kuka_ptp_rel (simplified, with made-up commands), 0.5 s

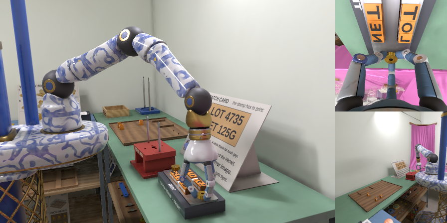R joints 34 60 -28 76 23 44 -33, 411 -477 57, -4 -16 -99, 86 -51 5, 22, tips 0 -18 144, 16 10 145, -16 11 146. Torso joints 578. Base. Camera 95 -1128 422, 32 93 -18, 94 -33 -3

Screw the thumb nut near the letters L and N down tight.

PTP_REL {A1 -6.14, A2 3.92, A3 -11.85, A4 -0.42, A5 14.13, A6 4.26, A7 51.90}
GRIP(7.0)
SET_middle({middle_x 0.0, middle_y -1.1, middle_z -0.7})
